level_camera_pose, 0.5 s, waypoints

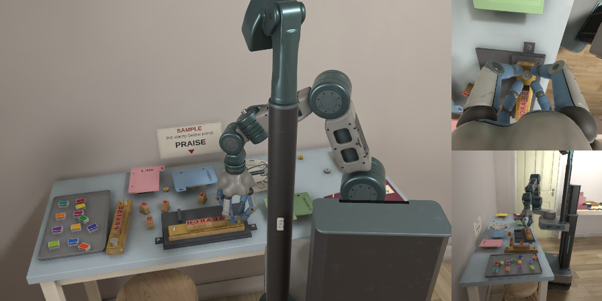R 0 855 1045, 0 100 -1, -49 0 -87, 29, tips 0 -24 157, 24 0 158, 0 24 157, -24 0 158. Base. Camera 920, -2 52 86, 100 4 0
R500714511500600499451500413029t500500500i500500500m500500500r500500500 B500500500

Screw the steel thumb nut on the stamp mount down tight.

R500715511500600500561500421029m500499500
